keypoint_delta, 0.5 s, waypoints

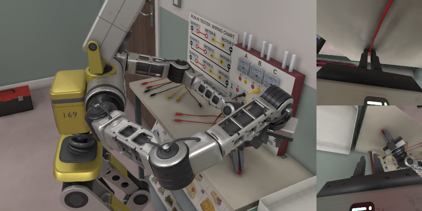R 321 564 720, 24 88 40, -86 0 50, 23. L 278 782 844, 8 82 -57, 99 0 15, 10. Base. Camera 798, -1 52 85, 100 1 0

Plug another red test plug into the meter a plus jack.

R499500500 L487449494490501499510501501 B500500500
